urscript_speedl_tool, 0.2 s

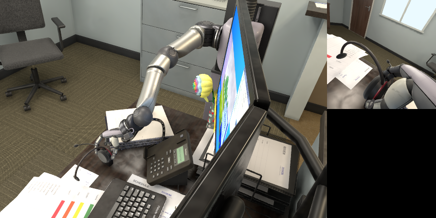R -168 740 687, -22 89 -41, -92 -5 38, 46, tips 12 9 104, 20 68 105, 4 67 105, -9 34 49. Camera 795, 4 61 79, 100 -6 0

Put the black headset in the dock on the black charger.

speedl(in_tool([0.016, 0.005, -0.053, 0.12, -0.15, -0.22]), a=5)
rq_move(156)
set_thumb([0.000, 0.000, 0.000])
set_index([0.000, 0.000, 0.000])
set_middle([0.000, 0.000, 0.000])
set_ring([0.000, 0.005, -0.007])
